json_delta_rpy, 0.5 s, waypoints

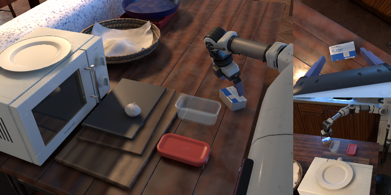R 827 357 870, 24 -28 -93, -72 -69 2, 110. Camera -158 212 1561, 70 37 -61, 42 -91 -6

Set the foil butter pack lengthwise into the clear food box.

{"arm": {"position": {"x": 6.8, "y": -8.5, "z": -65.2}, "rotation": {"roll": 0.0, "pitch": 0.0, "yaw": -0.5}}}
